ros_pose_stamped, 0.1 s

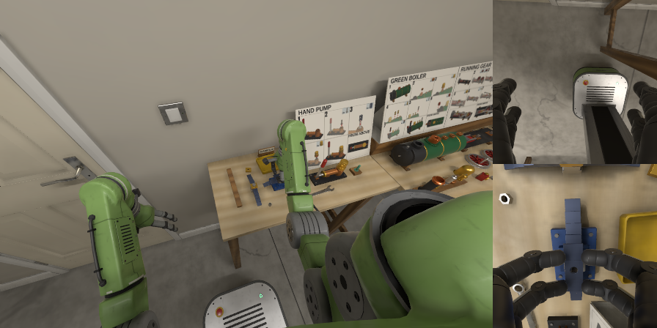R 502 -303 62, 0 1 -100, 100 -2 0, 15, tips 18 -16 130, 18 14 130, -18 14 130, -18 -16 130. L 402 221 94, 0 0 -100, 0 -100 0, 126, tips 18 74 147, 18 -74 147, -18 -74 147, -18 74 147. Base. Camera 106 -23 702, 61 -19 -77, -30 -95 0
right_pose: {position: {x: 0.5018, y: -0.3026, z: 0.0623}, orientation: {x: -0.713, y: -0.701, z: -0.003, w: 0.002}}
right_gripper: {position: 0.0146}
right_thumb: {thumb_x: 0.0184, thumb_y: -0.0163, thumb_z: 0.1300}
right_index: {index_x: 0.0184, index_y: 0.0143, index_z: 0.1298}
right_middle: {middle_x: -0.0184, middle_y: 0.0143, middle_z: 0.1300}
right_ring: {ring_x: -0.0184, ring_y: -0.0163, ring_z: 0.1298}
left_pose: {position: {x: 0.4018, y: 0.2210, z: 0.0941}, orientation: {x: 1.000, y: 0.000, z: -0.001, w: 0.000}}
left_gripper: {position: 0.1261}
left_thumb: {thumb_x: 0.0184, thumb_y: 0.0740, thumb_z: 0.1466}
left_index: {index_x: 0.0184, index_y: -0.0741, index_z: 0.1465}
left_middle: {middle_x: -0.0184, middle_y: -0.0741, middle_z: 0.1465}
left_ring: {ring_x: -0.0184, ring_y: 0.0741, ring_z: 0.1465}
base: {forward: 0.0000, left: 0.0000, turn_left: 0.000}

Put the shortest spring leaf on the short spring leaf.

right_pose: {position: {x: 0.5008, y: -0.3152, z: 0.0568}, orientation: {x: -0.713, y: -0.701, z: 0.000, w: 0.000}}
right_gripper: {position: 0.0000}
right_thumb: {thumb_x: 0.0184, thumb_y: -0.0143, thumb_z: 0.1289}
right_index: {index_x: 0.0184, index_y: 0.0103, index_z: 0.1280}
right_middle: {middle_x: -0.0184, middle_y: 0.0097, middle_z: 0.1274}
right_ring: {ring_x: -0.0184, ring_y: -0.0116, ring_z: 0.1276}
left_pose: {position: {x: 0.4018, y: 0.2211, z: 0.0940}, orientation: {x: 1.000, y: 0.000, z: -0.001, w: 0.000}}
base: {forward: -0.0001, left: -0.0001, turn_left: 0.000}
